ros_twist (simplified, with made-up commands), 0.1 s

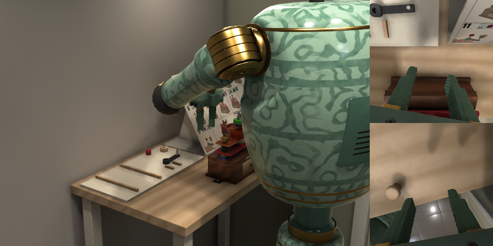R 464 -334 112, 1 0 -100, 31 -95 1, 46. L 479 24 131, 0 0 -100, 17 -98 0, 40. Base. Camera -888 939 697, 81 -49 -32, -52 -85 0

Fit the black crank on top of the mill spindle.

right_twist: {linear: {x: 0.000, y: 0.000, z: 0.000}, angular: {x: 0.00, y: 0.00, z: 0.00}}
right_gripper: {position: 0.046}
left_twist: {linear: {x: 0.031, y: 0.063, z: -0.031}, angular: {x: -0.01, y: 0.00, z: 0.75}}
left_gripper: {position: 0.040}
cmd_vel: {linear: {x: 0.000, y: 0.000}, angular: {z: 0.00}}
